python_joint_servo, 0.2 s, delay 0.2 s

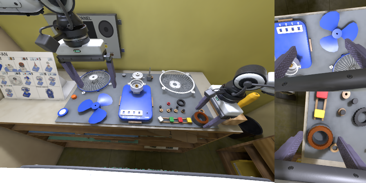R joints 112 71 -122 122 -90 76 -41, 370 -321 52, 0 0 -100, 100 0 0, 90. L joints 126 41 -111 108 -63 87 -116, 412 179 221, 0 0 -100, -5 100 0, 128. Torso joints 354. Camera 148 3 489, 65 3 -76, 4 -100 0
right.servo_j([1.947, 1.231, -2.134, 2.124, -1.573, 1.334, -0.711])
right.gripper.move(0.090)
left.servo_j([2.207, 0.724, -1.932, 1.887, -1.100, 1.513, -2.031])
left.gripper.move(0.128)
torso.move(0.354)

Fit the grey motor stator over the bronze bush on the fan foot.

right.servo_j([1.926, 1.228, -2.141, 2.122, -1.592, 1.312, -0.706])
